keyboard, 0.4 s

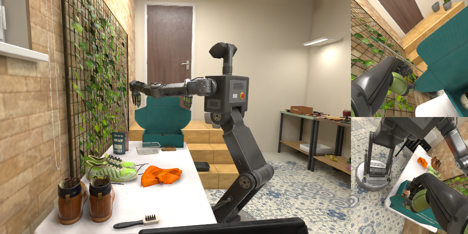R 119 160 1860, -6 100 0, 6 1 -100, 30, tips 15 24 124, 21 70 126, 4 69 126, -13 70 122, -28 72 109. L -308 153 1830, -1 98 22, 6 22 -97, 30, tips 15 -24 124, 21 -69 125, 4 -70 125, -12 -70 122, -28 -72 110. Base. Camera 467, 0 13 99, 100 -2 0

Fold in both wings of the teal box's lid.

R> a6 f43 s2 L> a3 f41 s1 x1
